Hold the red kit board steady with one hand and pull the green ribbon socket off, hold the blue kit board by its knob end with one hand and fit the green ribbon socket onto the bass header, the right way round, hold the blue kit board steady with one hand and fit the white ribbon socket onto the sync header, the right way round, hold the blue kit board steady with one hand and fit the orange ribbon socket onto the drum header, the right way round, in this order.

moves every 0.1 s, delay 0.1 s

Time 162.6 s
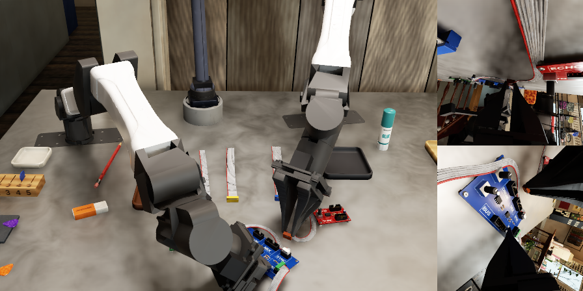C531 R520634379576564506558427535000 L526630397458563434585500447015

L519551549
L517549548
L517548546522499492500
L517546544
L517545543525499489500
L517543543530499486500
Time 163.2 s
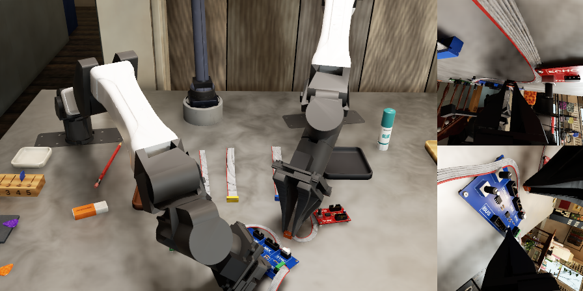C531 R520634379576564506558427535000 L527630398459563434585500447015

L517541540533499484500
L516539536533499483500
L515537534532499483500
L515534533532499482500
L514533531531499482500
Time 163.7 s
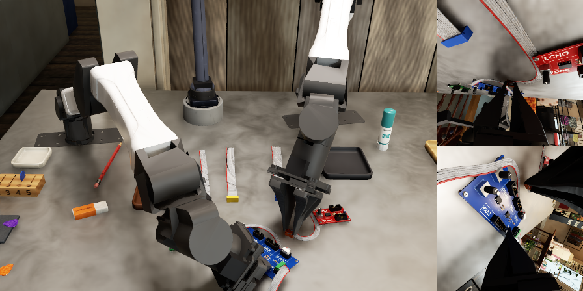C531 R520634379576564506558427535000 L527631398466577447584501446015

L514531530530500483500
L514530531525500486500
hold
hold
hold
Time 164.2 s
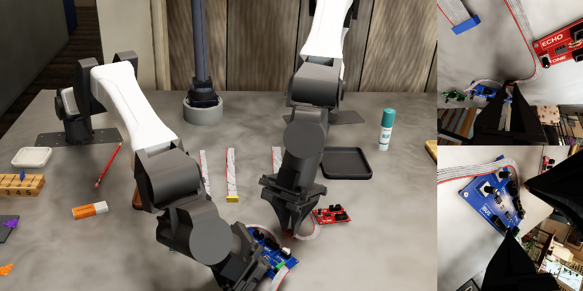C531 R520634379576564506558427535000 L527632398475588461585500447015

L520534545521499490500
L526539557526499488500
L526541561527499487500
L526541562
L523537554
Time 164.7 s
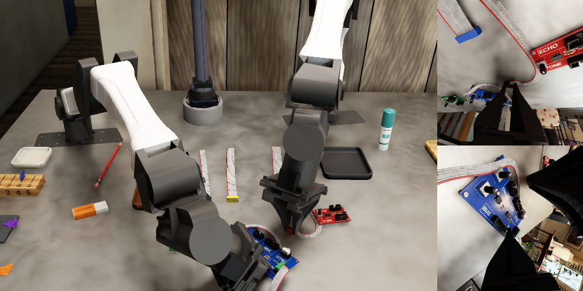C531 R520634379576564506558427535000 L528633400477590463585500447015

L520537551522500490500
L520536548522499491500
L519535545521499491500
L513531538518500493500
L511527531514500494500
L511526529
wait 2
L508519521510500496500
L504510512505500498500
L500499503500501500500
L499488494496500501500
L500481492495498501500
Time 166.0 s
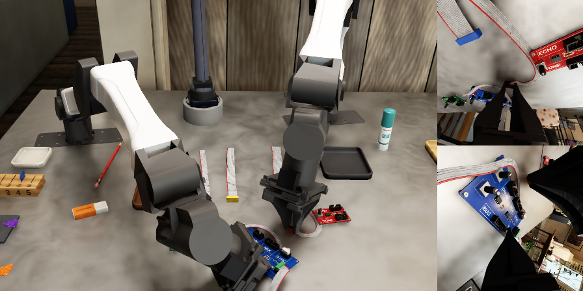C531 R520634379577564506558427535000 L528632400477589462585500447015

L504476492496495501500
L508481490498490501500
L512488486500485501500
L516493484500482501500
L517498483501480500500
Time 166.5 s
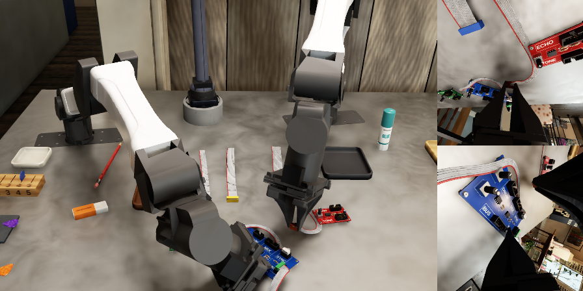C531 R520634379577564506558427535000 L530629398480589459589500455015

L518505485502480500500
L516510487503481500500
L512511486502485500500
L508511484501490500500
L504510486500494500500
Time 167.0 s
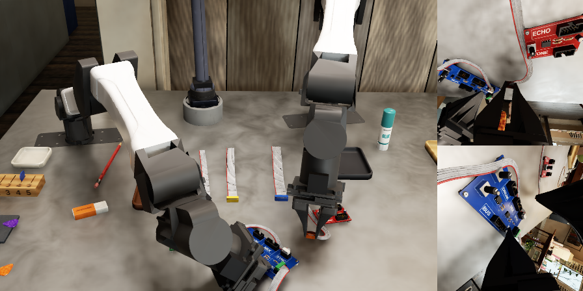C531 R520634379577564506558427535000 L536629391490589455598501480015

L502510492
L501510501503499499500
L501510506504500499500
L501508506504500499500
hold
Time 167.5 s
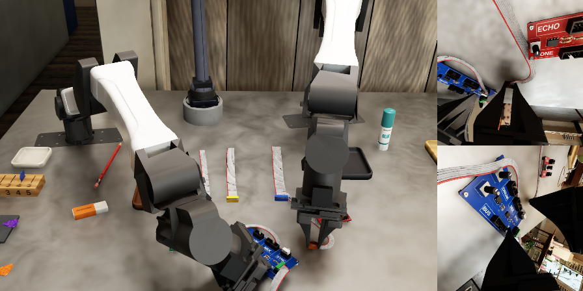C531 R520634379577564506558427535000 L536632389491590457599501483015

hold
hold
L501510505504500499490
L502514507505500499500
L503514507
hold
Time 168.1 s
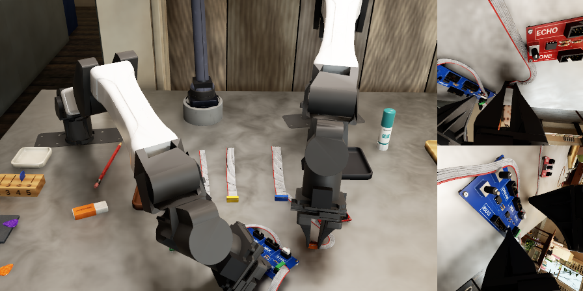C531 R520634379577564506558427535000 L536633390492590458599501483014

L501511504503500499500
L500507501502500499510
L501507501502500500509
hold
L500507501
L500505500501500499500
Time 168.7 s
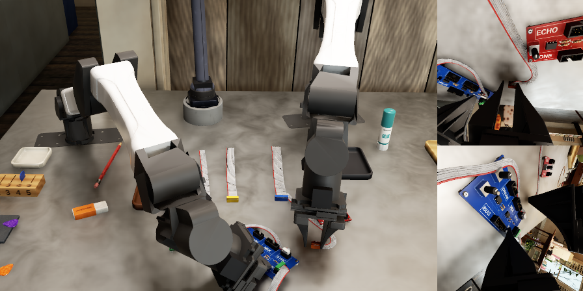C531 R520634379577564506558427535000 L536633390492590458599501483023

L500499498499499500500
L502492495497499500500
L500490495496499500500
L500489496496499501500
L501489496
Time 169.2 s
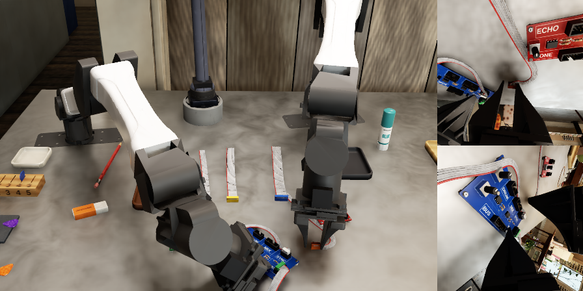C531 R520634379577564506558427535000 L536632389492590457599501484023

hold
hold
L500492498496497501500
L499493499494494501500
L501494499492492501500
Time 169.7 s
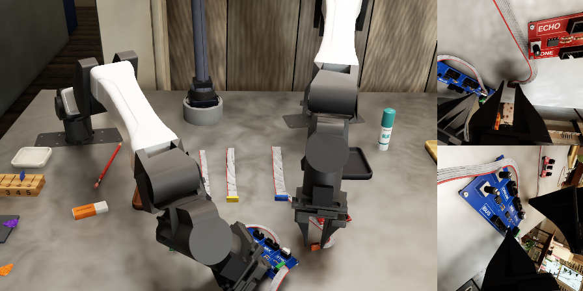C531 R520634379577564506558427535000 L536631389492589455599501485023

L501494499492491501500
L500494499491491502500
L499493499491491502500
L499493500492491502500
L500492500493492502500
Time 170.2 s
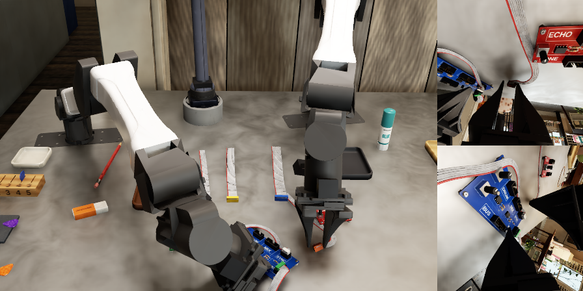C531 R520634379577564506558427535000 L537630389497583445600502498023

hold
hold
L499495499497499500500
hold
hold
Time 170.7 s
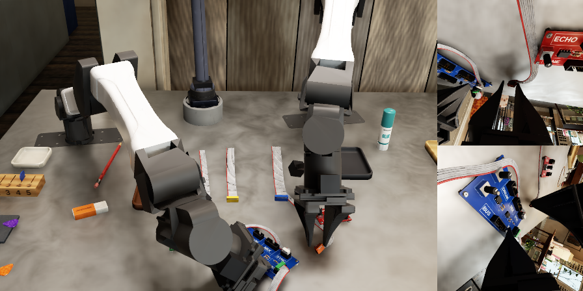C531 R520634379577564506558427535000 L537630389499581441600503503023

hold
hold
L498497497498495499500
L498500496497490498500
L499501496497486497500
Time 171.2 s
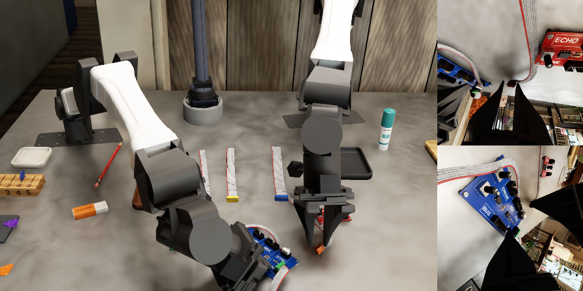C531 R520634379577564506558427535000 L537630389502581441600502506023

L500502497497483496500
L500503497497482495500
L500504498497482495500
L500504498497482495500
L500503498497482495500
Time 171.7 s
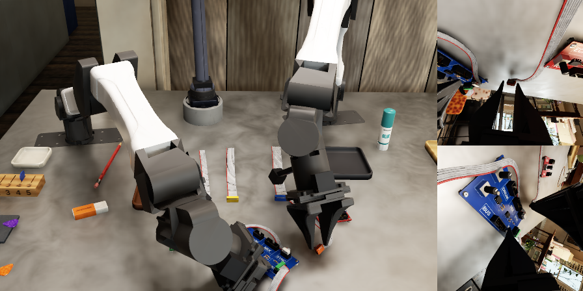C531 R520634379577564506558427535000 L537630388521577440595497530023

L500502498496482495500
L500501498496482495503
L500502498496482495500
L500502497497483496500
L500502498497485496500
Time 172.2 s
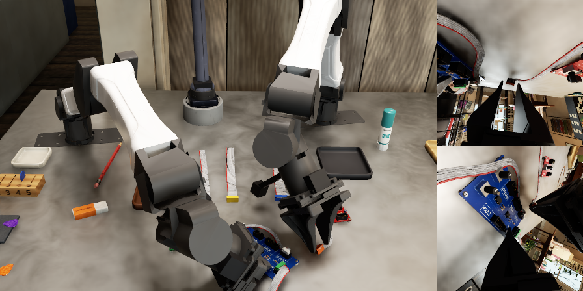C531 R520634379577564506558427535000 L538630387541572444584494554026

L500502499498487496500
L499502500498492497500
L499502500499496498500
hold
hold
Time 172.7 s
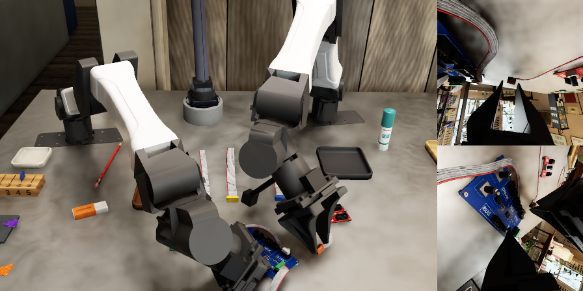C531 R520634379577564506558427535000 L538630387551569448575494566026

L500505501501500499500
L501507502502500499500
L501509503
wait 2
L501509504
L501510504503500499500
hold
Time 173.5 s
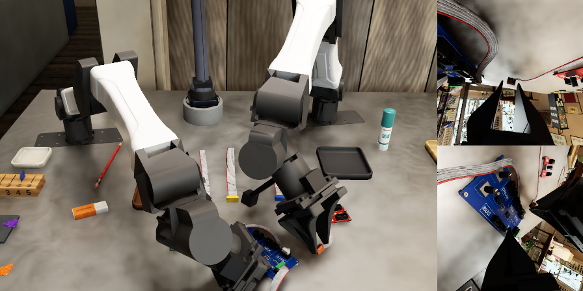C531 R520634379577564506558427535000 L538631387551569449575493566026

hold
hold
L499500499500500500500
L499496497498500501500
L498495496
L497495496
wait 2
L498495496
L498495496498500501500
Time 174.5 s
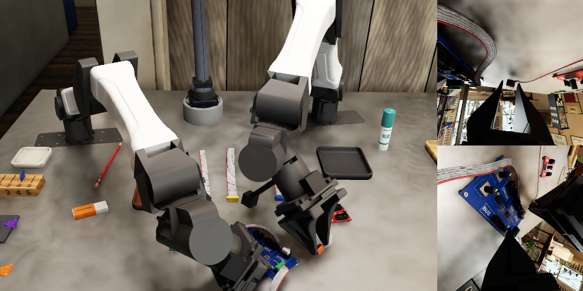C531 R520634379577564506558427535000 L538631387551569449575493566026

hold
hold
L498495496
L498495496498500501474
hold
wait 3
